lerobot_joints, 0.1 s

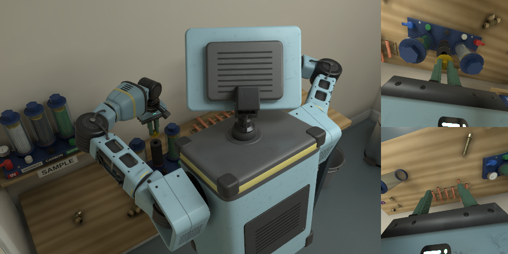R joints 110 65 -88 113 -81 98 -131, 402 -331 272, 0 1 -100, 2 100 1, 62. L joints 114 20 -102 89 103 -83 67, 472 67 234, 0 1 -100, 0 100 1, 14. Torso joints 510. Base. Camera -500 500 1190, 63 -40 -67, -55 -84 -2
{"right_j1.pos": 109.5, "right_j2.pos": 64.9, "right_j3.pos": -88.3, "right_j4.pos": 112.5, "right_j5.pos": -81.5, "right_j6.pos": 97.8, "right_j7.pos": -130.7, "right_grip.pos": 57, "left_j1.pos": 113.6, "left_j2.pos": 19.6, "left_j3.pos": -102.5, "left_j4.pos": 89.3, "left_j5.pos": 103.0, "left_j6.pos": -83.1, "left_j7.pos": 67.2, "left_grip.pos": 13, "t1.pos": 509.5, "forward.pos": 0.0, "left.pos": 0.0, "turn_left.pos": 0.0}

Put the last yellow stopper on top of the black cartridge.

{"right_j1.pos": 109.5, "right_j2.pos": 64.9, "right_j3.pos": -88.3, "right_j4.pos": 112.5, "right_j5.pos": -81.5, "right_j6.pos": 97.7, "right_j7.pos": -130.7, "right_grip.pos": 57, "left_j1.pos": 113.1, "left_j2.pos": 19.6, "left_j3.pos": -103.8, "left_j4.pos": 89.7, "left_j5.pos": 102.5, "left_j6.pos": -81.4, "left_j7.pos": 67.3, "left_grip.pos": 0, "t1.pos": 509.6, "forward.pos": 0.0, "left.pos": -0.1, "turn_left.pos": 0.0}
